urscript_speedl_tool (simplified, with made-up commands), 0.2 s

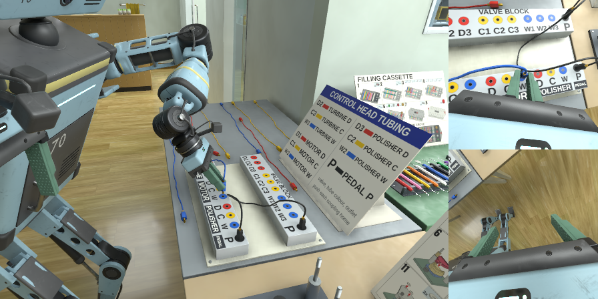R -228 213 241, 0 100 0, -8 0 -100, 110. L -8 441 640, 58 81 -7, -11 -1 -99, 14. Base. Camera 525, 0 47 88, 100 -1 0

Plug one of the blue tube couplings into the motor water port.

right: speedl(in_tool([0.000, 0.000, 0.000, 0.00, 0.00, 0.00]), a=5)
right: rq_move(0)
left: speedl(in_tool([-0.016, 0.002, 0.013, 0.04, 0.09, 0.03]), a=5)
left: rq_move(255)
set_base([0.000, 0.000, 0.00])
